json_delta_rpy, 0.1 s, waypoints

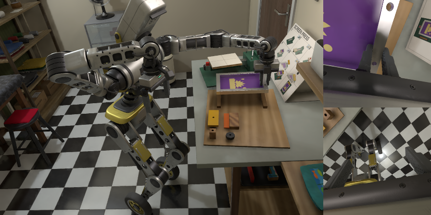R 332 -230 310, 0 0 -100, 0 -100 0, 110. L 562 351 110, 1 1 -100, 91 42 1, 20. Base. Camera 841 -836 836, -52 63 -58, 82 55 -13

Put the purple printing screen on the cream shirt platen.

{"right": {"position": {"x": 0.0, "y": 0.5, "z": 0.0}}, "left": {"position": {"x": -40.1, "y": 62.4, "z": 25.4}, "rotation": {"roll": -0.1, "pitch": 0.7, "yaw": -1.5}, "grip": 0.00}, "base": {"forward": -0.1, "left": 0.0, "turn_left": 0.0}}
